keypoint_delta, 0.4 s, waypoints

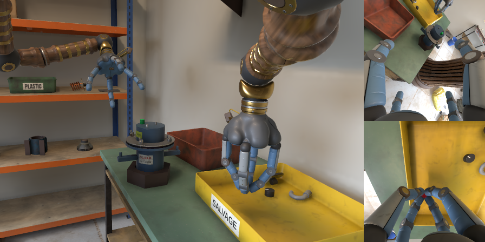R 170 299 650, -1 100 0, 91 1 -41, 9, tips 0 -14 179, 13 1 179, 0 15 179, -15 1 180. L -268 134 1191, 35 65 -68, 30 -76 -57, 195, tips 0 110 179, 110 0 179, 0 -110 179, -110 0 179. Base. Camera 401, 1 22 98, 100 -4 0

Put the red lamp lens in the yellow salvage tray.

R538552470509499497493499504t500516491i478499486m499479487r525499485 L500500500
